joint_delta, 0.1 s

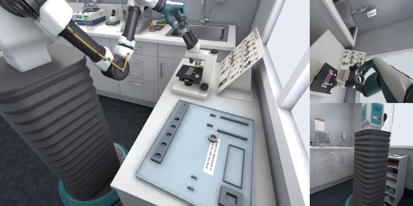R joints 27 8 117 -20 -93 -20, 499 -371 1161, 14 -57 -81, 99 -1 17, 27, tips 15 28 124, 25 68 126, 6 71 124, -10 43 55, -22 42 51. Torso joints 448. Base. Camera -202 -742 1382, 60 47 -65, 59 -81 -3

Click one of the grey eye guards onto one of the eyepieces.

R490503508503507503485t504523492i497481494m500495498r500500500l500500500 B500500500
